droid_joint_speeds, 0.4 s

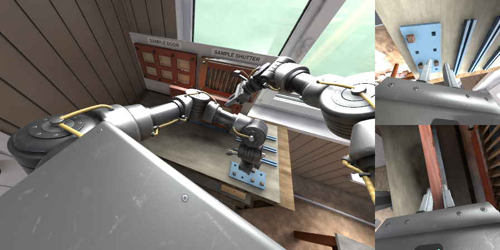R joints 98 -16 -134 42 -21 51 -100, 629 137 238, -11 49 -87, 97 23 0, 22. L joints 66 -2 -91 92 -71 -37 80, 444 -100 84, 23 -28 -93, 97 -3 25, 28. Torso joints 761. Base. Head 34 54. Camera 108 41 707, 48 33 -81, 56 -83 0

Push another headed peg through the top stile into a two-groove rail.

[0.00, 0.00, 0.00, 0.00, 0.00, 0.00, 0.00, 1.00, -0.16, -0.02, 0.20, -0.01, 0.06, 0.11, 0.38, 0.75, 0.000, 0.000, 0.000, 0.000, 0.00, 0.00]
